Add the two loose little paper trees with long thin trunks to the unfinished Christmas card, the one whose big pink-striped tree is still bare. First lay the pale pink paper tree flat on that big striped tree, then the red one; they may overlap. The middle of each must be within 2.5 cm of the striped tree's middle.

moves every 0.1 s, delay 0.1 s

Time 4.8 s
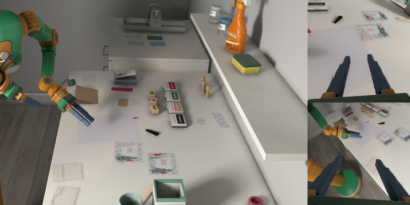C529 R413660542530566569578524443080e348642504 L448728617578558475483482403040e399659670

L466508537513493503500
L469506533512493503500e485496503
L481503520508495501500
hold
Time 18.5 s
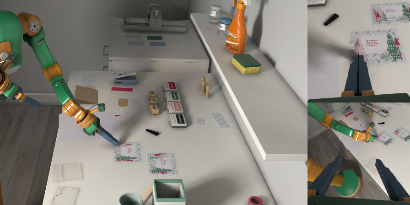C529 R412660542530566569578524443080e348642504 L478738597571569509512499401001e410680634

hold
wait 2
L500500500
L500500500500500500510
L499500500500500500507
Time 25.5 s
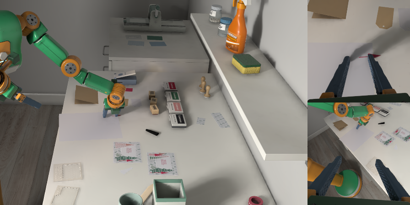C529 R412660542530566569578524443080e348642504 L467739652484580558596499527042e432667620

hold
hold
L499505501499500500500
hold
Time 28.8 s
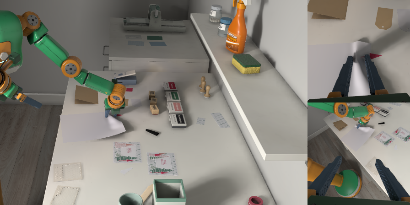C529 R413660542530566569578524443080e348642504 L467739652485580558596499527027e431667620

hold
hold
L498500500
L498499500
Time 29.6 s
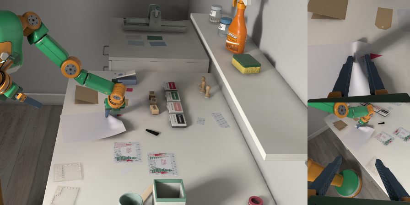C529 R413660542530566569578524443080e348642504 L467739653485580558596499527027e431668620

L498500500500500500505
L498501500
hold
hold
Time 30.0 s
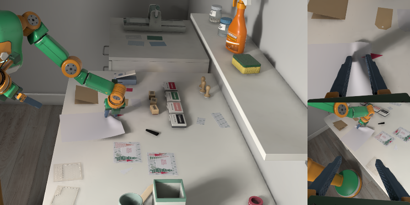C529 R413660542530566569578524443080e348642504 L467739652484580558596499527032e431667620

hold
L498500500
L498498500
L498496500
L498494500
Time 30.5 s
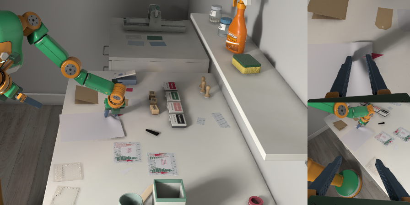C529 R413660542530566569578524443080e348642504 L467739652484580558596499527032e431668620

L498493501
L499491500
L498490500
L498492500500500500500
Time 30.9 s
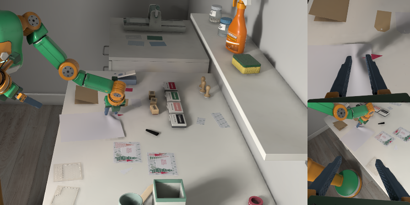C529 R413660542530566569578524443080e348642504 L467735652485580558596499527032e429670619

L498496500
hold
hold
L501499502497512501500
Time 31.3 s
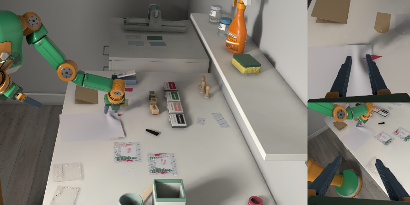C529 R413660542530566569578524443080e348642504 L467734652484580558596499527032e427671619

L503499503493524503500
L503500503492528504500
L503500502493529504500
L503500502493528504500e481510502
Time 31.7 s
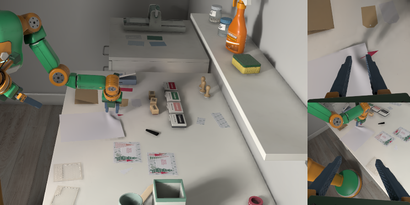C529 R413660542530566569578524443080e348642504 L469734654500585553600505493032e419677620

L503500502493528504500e485507496
L503500501493528504500e489504494
L502500501493528504500e493502495
L502500501493528504500e497501496
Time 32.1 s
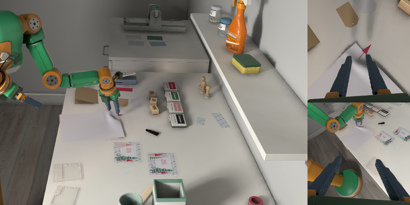C529 R413660542530566569578524443080e348642504 L470734654515590540587507451032e412680620

L502500501493529504490e501499497
L502500501493529504500e505498499
L501499500493528503484e509497502
L501499500493528503500e512495504
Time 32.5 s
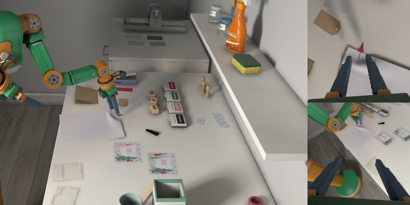C529 R413660542530566569578524443080e348642504 L472734655523595522558505419032e412680619

L501499500493526503500
L500499500496516502500
hold
hold
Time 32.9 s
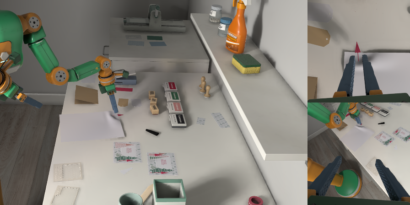C529 R413660542530566569578524443080e348642504 L472734655523597507531499405016e417678621

hold
hold
hold
L500506503499499504496e512494501
L501511504498499507500e521489505
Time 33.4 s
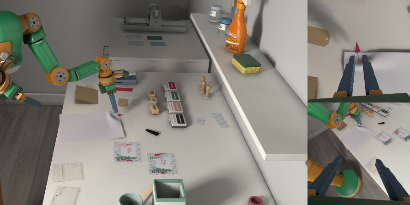C529 R413660542530566569578524443080e348642504 L472734655523597507531500405016e417678621

L501511502498499505500e515491504
L500509501e506496501
hold
L498500500
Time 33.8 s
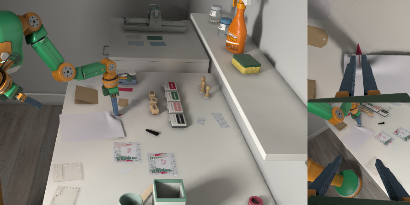C529 R413660542530566569578524443080e348642504 L473739656516599505533500405012e423675622

hold
hold
hold
L499500500
L499501500
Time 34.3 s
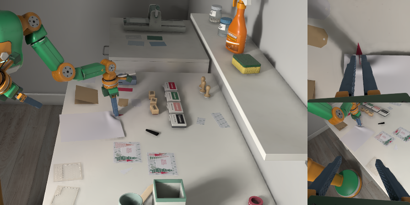C529 R413660542530566569578524443080e348642504 L473739656516599505533500406012e423675622

hold
L499500500
L499501500
hold
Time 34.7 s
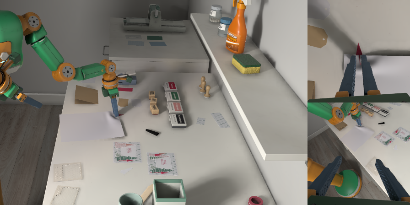C529 R413660542530566569578524443080e348642504 L473739656516599505533500406012e423675622

hold
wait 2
L499500499500500500494
L499500499500500500494
hold
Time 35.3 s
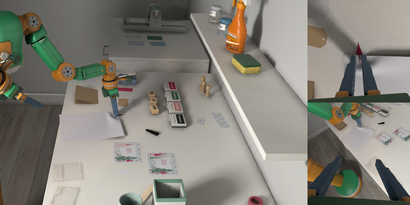C529 R413660542530566569578524443080e348642504 L473740656516599505533500406009e423675622

L499500500500500500495
hold
hold
hold
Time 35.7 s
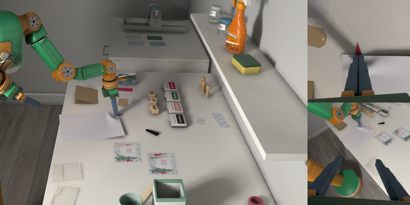C529 R413660542530566569578524443080e348642504 L473740656516599506533500406000e423675622

hold
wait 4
L499496500
L499490498e503497493
L500480490500501499500e506494481
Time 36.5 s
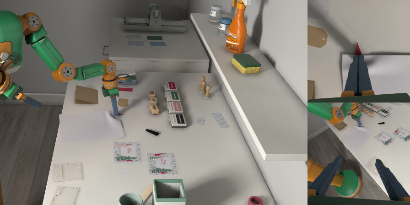C529 R413660542530566569578524443080e348642504 L473738656516599506533500406000e423675622

L500474479500503499500e507491472
L501482468501503500500
L502493459501504500500
L502499456500504499500
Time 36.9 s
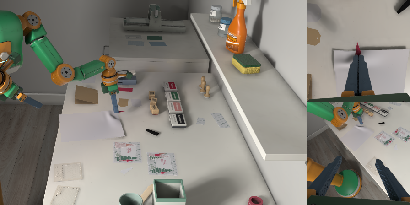C529 R413660542530566569578524443080e348642504 L474730642518598506528501404000e423672608

L502500456499504499500
L503500457500504499500
L503499458500504499500
L502499457499505499500
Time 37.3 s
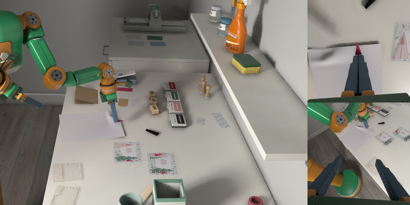C529 R413660542530566569578524443080e348642504 L475730623519598506522501403000e418669597

L502500456499505499500e490496485
L502500456500504499500
L503501457500504499500
L502508461499504499500
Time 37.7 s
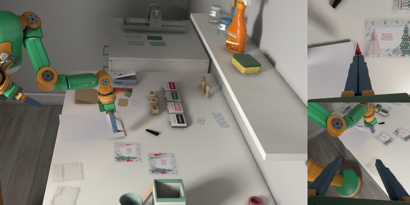C529 R413660542530566569578524443080e348642504 L476730603521598505516501401000e413667591

L501513468499503499500
L501509482499502499500
L500503495
hold
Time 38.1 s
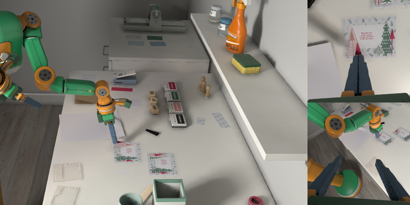C529 R413660542530566569578524443080e348642504 L476734594522597504513501401000e413666589

hold
hold
hold
L500500502
hold
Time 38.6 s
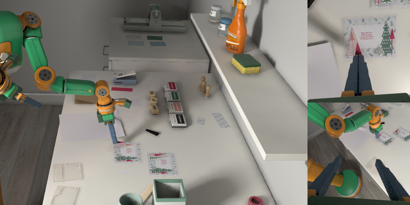C529 R413660542530566569578524443080e348642504 L476734594522597503512500401000e413666590

hold
hold
L505505502500500502500
L510510503499500504500
L508509503
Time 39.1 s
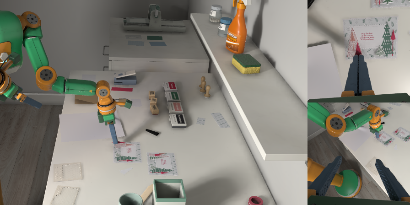C529 R412660542530566569578524443080e348642504 L477735595521598503512501401000e415666591

L502506502
L499503501
L498502500
hold
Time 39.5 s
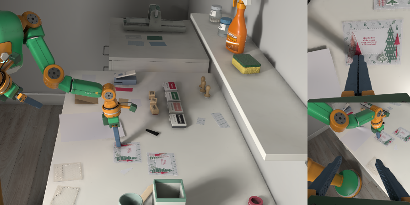C529 R413660542530566569578524443080e348642504 L480738595519598502512500401000e419666594

L499500501500500500510
L499500501500500500508
hold
hold
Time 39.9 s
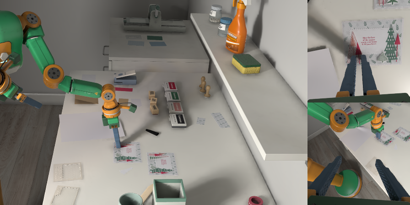C529 R413660542530566569578524443080e348642504 L480739595519598502512500401008e419666594

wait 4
L499499500
hold
hold
hold
L499495500
L498490501
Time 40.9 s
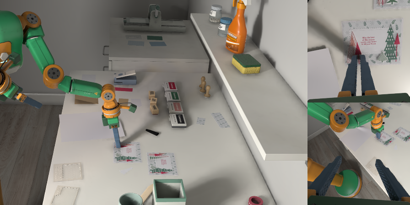C529 R413660542530566569578524443080e348642504 L480739595519598502512500401007e419666594

L495479504501499499500
L491472506501498497500
L493480505e488506498
Le496513513
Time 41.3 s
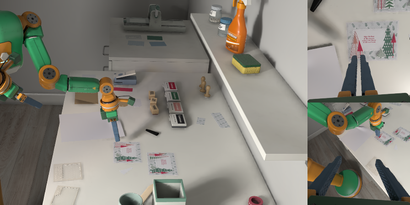C529 R413660542530566569578524443080e348642504 L478730596521598503514500401007e415665590

Le500515519
Le500514520
L499500501e501513520
Le502511521
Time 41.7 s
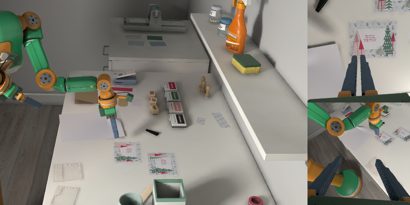C529 R413660542530566569578524443080e348642504 L478729597521598504515501401007e414671596

L497500504500499498533e498511520
L491501514502497493500e482514515
L486501523504495488500e466516510
L484501527504494486500e461515510
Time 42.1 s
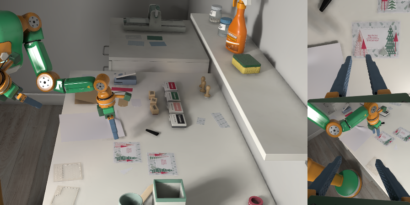C529 R413660542530566569578524443080e348642504 L475729601528596507518501402040e405679606

L483502529504494486500e461513516
L483503529505493487500e463510523
L484503529505493487500e465506528
L484503529505493487500e466502530
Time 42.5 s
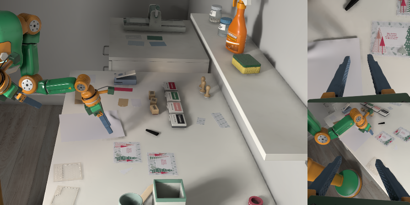C529 R412660542530566569578524443080e348642504 L469730612545588514527502404040e392683613

L483502529505494487500e467498529
L483502529505494486500e470494528
L484505527504493487500e474492523
L486513523503494490500e483494515
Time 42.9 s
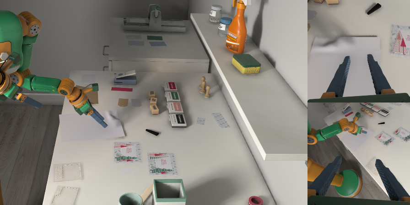C529 R413660542530566569578524443080e348642504 L461731626562574526537501407040e375681629

L490518517503496493500e492497510
L495514508502498496500e499499505
L498509502
hold
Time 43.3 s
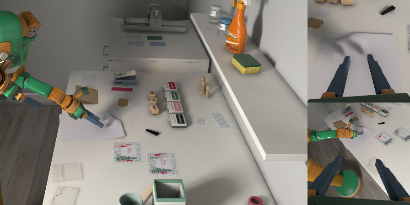C529 R413660542530566569578524443080e348642504 L458737632568567531542500409040e373680631

hold
hold
L499501501
L499502501
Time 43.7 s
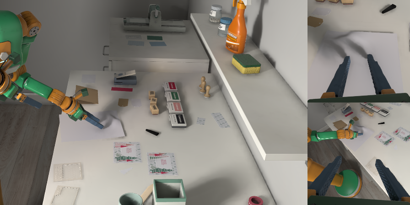C529 R413660542530566569578524443080e348642504 L458738631567567531542500409040e373680631

L500502501
L500502500
L501502500
L504503501
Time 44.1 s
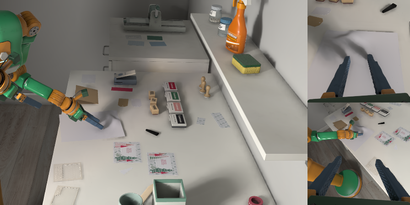C529 R412660542530566569578524443080e348642504 L458738632568567531542500409040e373680631

L509503501
L514503502
L518503503
L521503503
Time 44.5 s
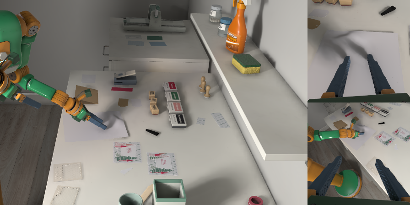C529 R412660542530566569578524443080e348642504 L462738632568566531542500409040e376682631

L521503503
L520503503
L518503503
L515503503
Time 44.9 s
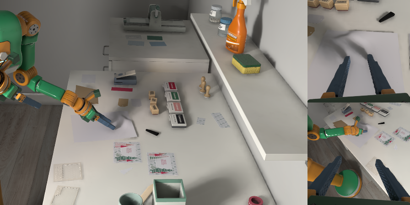C529 R412660542530566569578524443080e348642504 L471738632568566531542500409040e384683631

L509503502
L504503502
hold
hold
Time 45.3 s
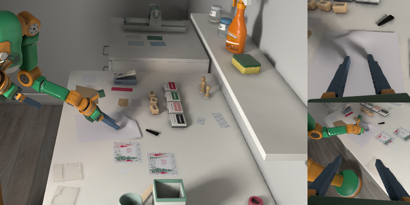C529 R412660542530566569578524443080e348642504 L475738632568566531542500409040e388684630

L500498501
L499493501500500501530
L494479499
L488465496
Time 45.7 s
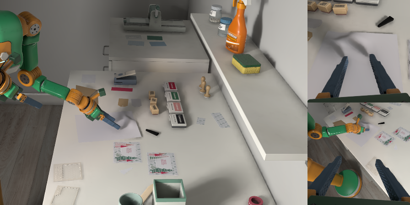C529 R413660542530566569578524443080e348642504 L474736632567567531542500409061e388684631

L484460494500500500500
L484464493500500501500
L490479496
hold
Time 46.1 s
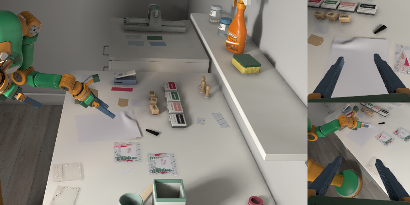C529 R412660542530566569578524443080e348642504 L468720630567568531541500409070e381683631

hold
L500500501
hold
hold
hold
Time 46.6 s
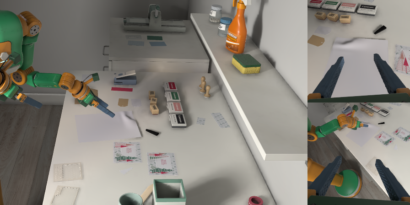C529 R413660542530566569578524443080e348642504 L468720630567568531542501409070e381683631

hold
hold
hold
hold
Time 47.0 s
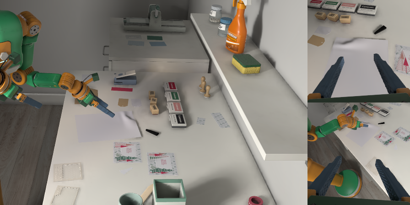C529 R413660542530566569578524443080e348642504 L468720630567568531542501409070e381683631

hold
hold
hold
hold
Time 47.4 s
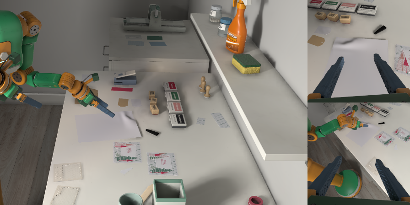C529 R413660542530566569578524443080e348642504 L468720630567568531542501409070e381683631

done
